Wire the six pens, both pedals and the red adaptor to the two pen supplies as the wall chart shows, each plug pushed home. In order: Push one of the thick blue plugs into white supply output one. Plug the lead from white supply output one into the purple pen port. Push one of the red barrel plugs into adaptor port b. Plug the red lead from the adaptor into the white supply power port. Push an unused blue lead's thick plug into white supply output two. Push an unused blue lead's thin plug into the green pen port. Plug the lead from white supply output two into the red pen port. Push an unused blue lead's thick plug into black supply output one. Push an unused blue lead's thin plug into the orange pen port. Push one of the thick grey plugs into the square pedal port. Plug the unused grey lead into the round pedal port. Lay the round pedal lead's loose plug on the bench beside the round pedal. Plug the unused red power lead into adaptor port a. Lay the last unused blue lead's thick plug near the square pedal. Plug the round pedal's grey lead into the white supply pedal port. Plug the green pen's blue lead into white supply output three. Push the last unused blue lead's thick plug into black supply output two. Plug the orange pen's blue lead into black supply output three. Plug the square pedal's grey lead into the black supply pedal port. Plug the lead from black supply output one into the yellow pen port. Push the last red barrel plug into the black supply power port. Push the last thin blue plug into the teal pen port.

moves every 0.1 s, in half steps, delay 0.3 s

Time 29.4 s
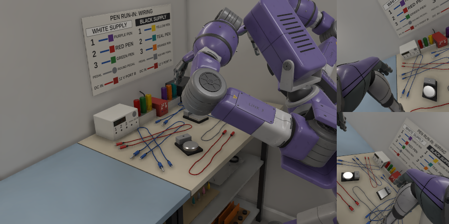C524 R573579575500600500405500531096t515488623i521606624m504606625r487607622e663564567 L518586507500600500595500469096t515512623i521394624m504394625r487393622e518570436

hold
R498522520 L490506469506502497500e496498450
R496556553 L472514419513504494500e494504376
R493580575 L460518382523508491500e492536330
R493588581 L459522370531512488500e501572321
R494588583 L458524368535512486500e520594325
R495584579 L456524368534512484500e545598332
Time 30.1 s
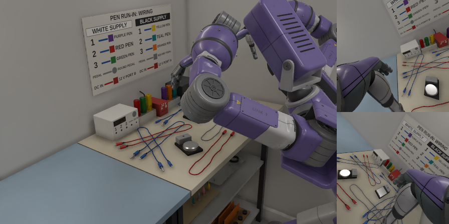C524 R572589584500600499405500531096t515488623i521606624m504606625r487607622e663571571 L514588493503600509594500466096t515512623i521394624m504394625r487393622e517573415

R496570567 L459522374532512484500e563596352
R497560557 L460522378530512484500
R497548547 L463520390525510487500
R498536534 L469516409517506490500
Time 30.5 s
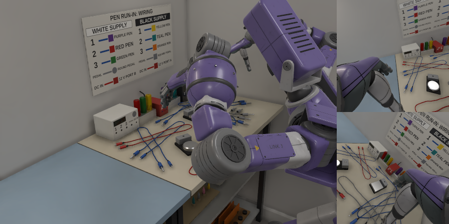C524 R571606599500600499405500531096t515488623i521606624m504606625r487607622e663579575 L506593468515593532591500458096t515512623i521394624m504394625r487393622e525593380

R499522522 L478512434509502495500
L482510450
L488506469
L494502485
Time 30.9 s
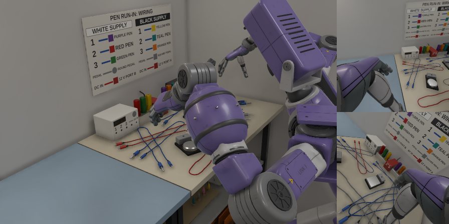C524 R570614607500600500405500531096t515488623i521606624m504606625r487607622e662581577 L500596448523587544588500453096t515512623i521394624m504394625r487393622e540601364

hold
hold
hold
Ri499500500m500491500r500498500
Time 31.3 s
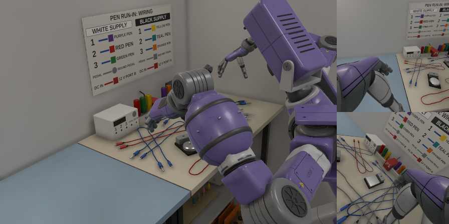C524 R570614607500600500405500531096t515488623i521606624m504606625r487607622e662581577 L499597444523587544588500453096t515512623i521394624m504394625r487393622e542602362

Ri497500500m500470494r500475500
Ri495500500m501447474r501445484
Ri495500500m502450453r502441459
Rm502471457r502462446
Rr501489464
Rr501499484
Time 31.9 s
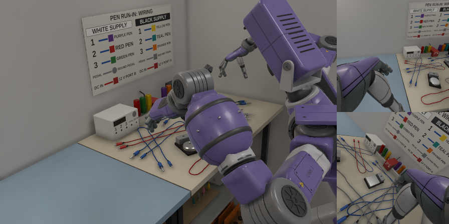C524 R570614607500600500405500531080t515488623i517605624m505561609r488564614e662581577 L499597444523587544588500453096t515512623i521394624m504394625r487393622e542602362

Rr501500496
hold
Rr500500499 B501501499
B503505496
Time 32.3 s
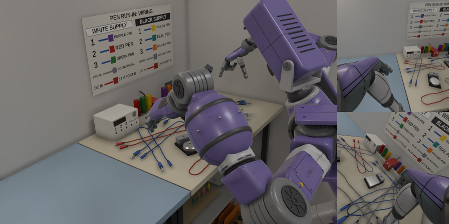C524 R570614607500600500405500531072t515488623i515605624m506544575r490540568e662581577 L499597444523587544588500453096t515512623i521394624m504394625r487393622e542602362

B507510491
B511515486
B515520482
B518524478
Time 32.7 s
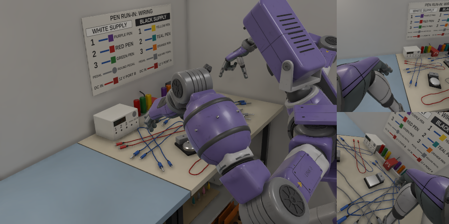C524 R570614607500600500405500532072t515488623i515605624m506544575r490540566e661581575 L497596445524587544588500452096t515512623i521394624m504394625r487393622e539602362

B521528475
B524532471
B526534469
B528536466
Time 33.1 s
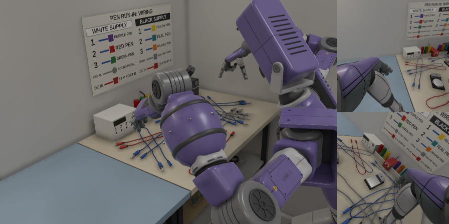C524 R569614603500600500407500538072t515488623i515605624m506544575r490540566e658581566 L486596445526587542585500447096t515512623i521394624m504394625r487393622e523602360

B529537465
B529538465
B528538466
B527537467
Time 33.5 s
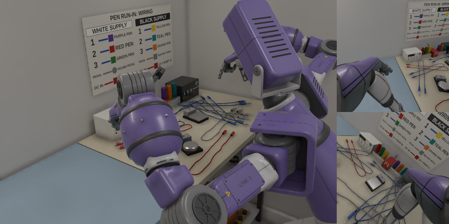C524 R567614597500600500411500546072t515488623i515605624m506544575r490540566e652581552 L469597448530587539579500439096t515512623i521394624m504394625r487393622e498602360

B526534468
B524531470
B522529473
B519526477
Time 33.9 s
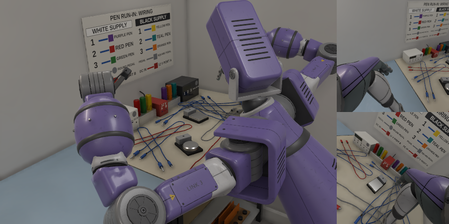C524 R564614591500600500416500555072t515488623i515605624m506544575r490540566e645581538 L452597452534587536573500432096t515512623i521394624m504394625r487393622e473602362

B516522480
B513517485
B509511490
B505506494
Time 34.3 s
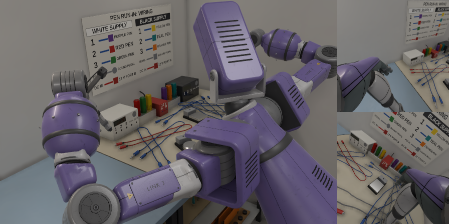C524 R562614587500600500420500560072t515488623i515605624m506544575r490540566e639581529 L441597457537587534568500427096t515512623i521394624m504394625r487393622e455602365

hold
hold
hold
hold
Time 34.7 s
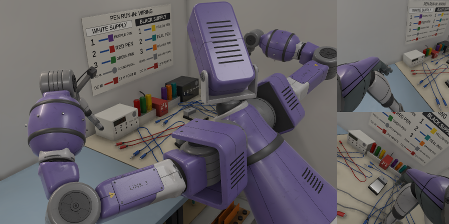C524 R561614586500600500422500562072t515488623i515605624m506544575r490540566e637581526 L437597459537587533567500425096t515512623i521394624m504394625r487393622e449602366

hold
R451526510496496502500t500502501i500492502
R402552520495490505500t500507502i500490502
R382566528491488507500t500512501i500491501
R391564533489486509500t500513501i500495500
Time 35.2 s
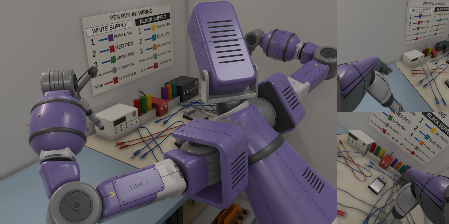C524 R560614587500600500421500562072t515488623i515605624m506544575r490540566e635582529 L438597458537587533567500425096t515512623i521394624m504394625r487393622e449602366

R397564532487486510500i500496500
R397566534487486510500t500501500
R395566534487486510500t500508501i501482501m500500498r500500498e393618565
R395566534487486510500t500498499i500498500m500499500r500500499
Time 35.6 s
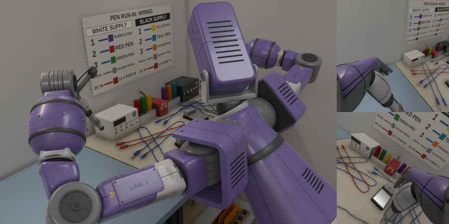C524 R537627592495600492416500554052t515501626i515594625m506544575r490540566e620598549 L437597458537587533567500425096t515512623i521394624m504394625r487393622e449602366

R397562532489486507500
R405560529491488505500m500500501r500500501
R416554524493490505500t500499500i500501500
R436544518496494502500t501514501i501485500m500500498r500500499
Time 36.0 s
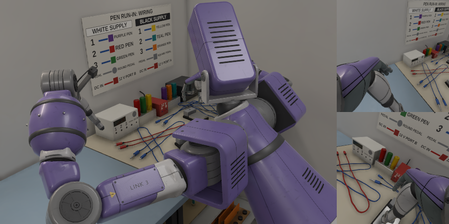C524 R515641598490598480411500545045t515505626i515585626m506543574r490540565e597620559 L437597459537587533567500425096t515512623i521394624m504394625r487393622e449602366

R457538511498498502500t500501500i500501500m499500500r500500501
R474530505t500506500i500495500m500500499r500500499
R488520501t499495499i499509499m500500501r500500501
hold
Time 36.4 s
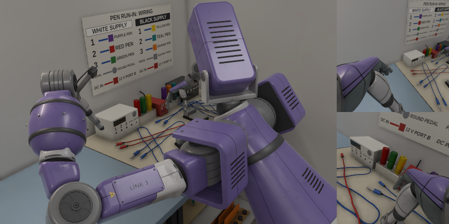C524 R499652602490596474408501539040t516508626i516582626m506543573r490540565e580626561 L437597459537587533567500425096t515512623i521394624m504394625r487393622e449602366

hold
Ri500502500
R500500500t500499500
hold
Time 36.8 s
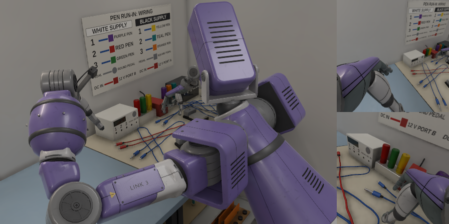C524 R497655603489596474408500539047t515505625i515589625m506543574r490540566e579627561 L437597459537587533567500425096t515512623i521394624m504394625r487393622e449602366

R497500488501500492500
R490498469502498480500
R485496457505498471500
R485496455504498467500
R488502463503500471500
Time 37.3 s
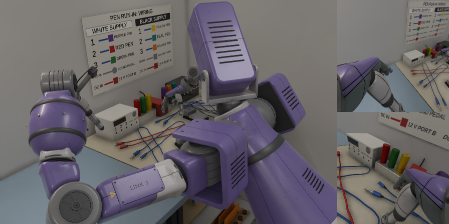C524 R497655601493596475408503539048t515503625i515590625m506543574r490540566e578627561 L438597459537587533567500425096t515512623i521394624m504394625r487393622e449602366

R490512469502498482500
R496518480503498490500
R497520490
R504516496
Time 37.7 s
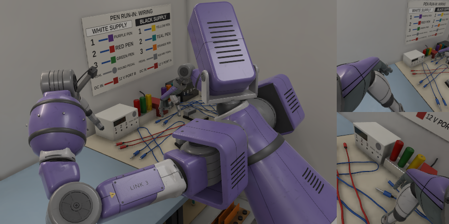C524 R494655592513597477410521539048t515503625i515590625m506543574r490540566e573625562 L437597458537587533567500425096t515512623i521394624m504394625r487393622e449602366

R513510492
R521502491
R523500489
R513496494
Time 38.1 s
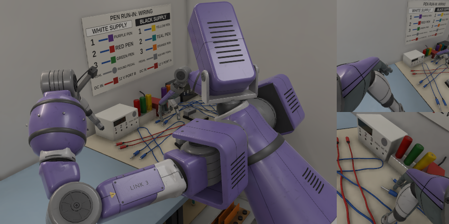C524 R495659590516596478411523538048t515503625i515590625m506543574r490540566e574626561 L437597459537587533567500425096t515512623i521394624m504394625r487393622e449602366

R498494502
R485482508
R483468508e473480507
R487452506
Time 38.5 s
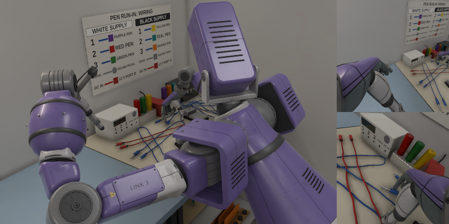C524 R498658589516596479411523538048t515503625i515590625m506543574r490540566e577626561 L438597458537587533567500425096t515512623i521394624m504394625r487393622e449602366

R490442503
R494452503
R498476500
hold
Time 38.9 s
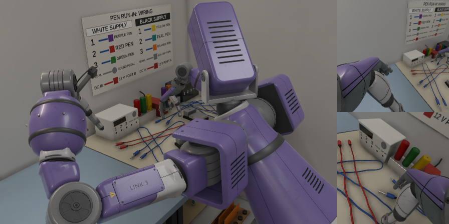C524 R495651590516596478411523538048t515503625i515590625m506543574r490540566e572622562 L437597458537587533567500425096t515512623i521394624m504394625r487393622e449602366

R500500500
hold
R500504504498500502500t500503497i500494492
R503510510499502506500t501508490i501489483
R504514514499502508500t501511483i501489484
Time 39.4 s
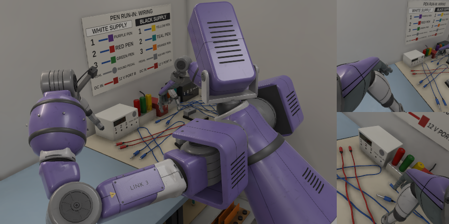C524 R495646590516596478411523538048t515503625i515590625m506543574r490540566e571621563 L437597458537587533567500425096t515512623i521394624m504394625r487393622e449602366

R504516516499500510500t500509485i501491490
R504516516498500514500t500510491i501490497
R504516514498502514500t501510497i501494499
R504516514498502514500t502510499i501495500
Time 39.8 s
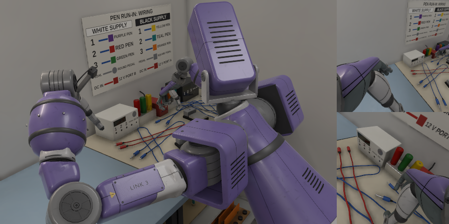C524 R495648592511597477410520539032t516514612i516578609m506543574r490540566e573622562 L437597458537587533567500425096t515512623i521394624m504394625r487393622e449602366

R504516514498500514500t501502500i501496500
R506518515500500514500t500499500
R504516516500502514500t500499500i500498500
R504518516500502514500t500503500
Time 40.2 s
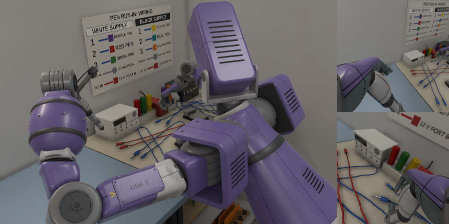C524 R495652595501597476409511539016t517525606i517569608m506543574r490540566e578625562 L437597458537587533567500425096t515512623i521394624m504394625r487393622e449602366

R504516516499500512500t500501499i500498499
R505512511499500508500t500505498i501494498m500500498r500500498
R503506506t500501500i500499500m500501500r500500499
Rt500505499i500497499m500500499r500500498
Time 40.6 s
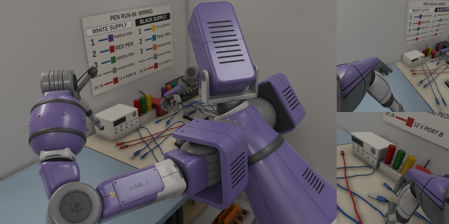C524 R496655598491597475408502540014t517525607i517567608m506543574r490540566e581628561 L437597458537587533567500425096t515512623i521394624m504394625r487393622e449602366

Rt500499501i499503501m500500501r500500501
Rt500499501
R493506489500496500500t500498501
R481520472500486500500
